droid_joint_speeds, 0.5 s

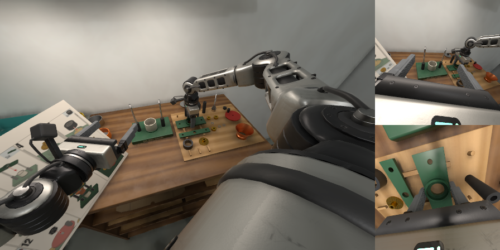R joints 86 63 -112 79 -87 65 -46, 458 -428 30, 0 0 -100, 88 -47 0, 58. L joints 84 29 -106 124 -14 -47 -81, 431 -88 241, 63 -76 -17, -77 -64 0, 106. Torso joints 404. Base. Head -44 44. Camera 99 -57 501, 52 -50 -69, -70 -72 0

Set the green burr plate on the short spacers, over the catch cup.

[0.27, 0.06, 0.13, 0.15, 0.01, 0.38, 0.08, 0.57, 0.00, 0.00, 0.00, 0.00, 0.00, 0.00, 0.00, 0.04, 0.000, 0.000, 0.000, 0.000, 0.00, 0.00]
